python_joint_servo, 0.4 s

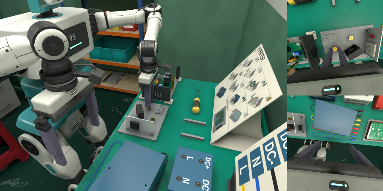R joints 120 65 -100 122 -70 98 -123, 356 -277 208, 0 0 -100, 0 -100 0, 128. L joints 95 36 -104 114 -90 79 81, 395 128 50, 0 0 -100, 6 -100 0, 24. Torso joints 324. Base. Camera 647 -531 579, -32 76 -57, 93 37 -3
right.servo_j([2.092, 1.143, -1.747, 2.132, -1.229, 1.709, -2.147])
right.gripper.move(0.128)
left.servo_j([1.665, 0.636, -1.812, 1.992, -1.577, 1.371, 1.407])
left.gripper.move(0.024)
torso.move(0.324)
base.move(0.000, 0.000, 0.000)

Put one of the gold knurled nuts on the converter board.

left.servo_j([1.628, 0.629, -1.834, 1.984, -1.622, 1.343, 1.416])
